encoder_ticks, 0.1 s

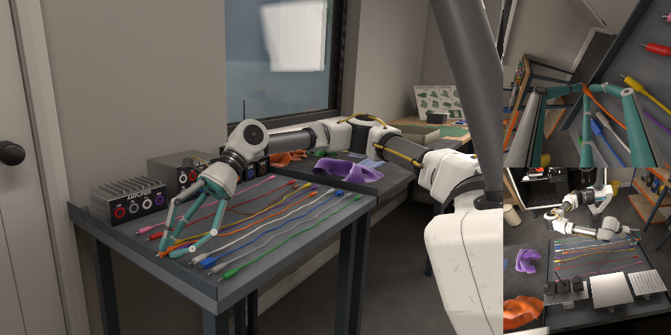R joints 123 32 -97 98 -53 42 -38, 596 184 35, 0 78 -63, 0 -63 -78, 11, tips 0 -16 200, 10 5 199, -8 4 199. Torso joints 99. Base. Camera 88 522 357, 64 -72 -26, -75 -66 0
3443,2407,943,3165,1445,2530,1618,11,0,-16,200,10,5,199,-8,4,199,99,0,0,2048

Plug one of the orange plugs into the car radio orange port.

3440,2409,945,3166,1446,2528,1615,0,0,-7,197,1,0,196,0,-1,196,99,0,0,2048
